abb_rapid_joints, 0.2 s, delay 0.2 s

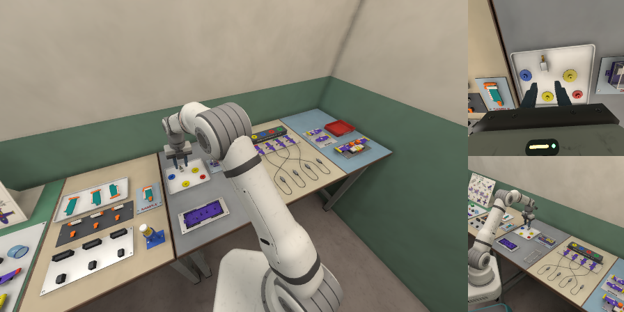R joints -46 42 79 7 58 11, 485 473 872, -6 8 -99, 52 -85 -10, 35. Torso joints 408. Base. Camera 6 160 1442, 70 8 -70, 11 -99 0
MoveAbsJ [-46.1,41.6,79.2,6.7,58.4,11.0], vmax, fine, tool0;
g_MoveTo 34.7;
Set_torso [408.0];
Set_base [0.0,0.0,0.0];

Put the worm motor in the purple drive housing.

MoveAbsJ [-45.7,46.7,72.3,6.4,59.9,6.8], vmax, fine, tool0;
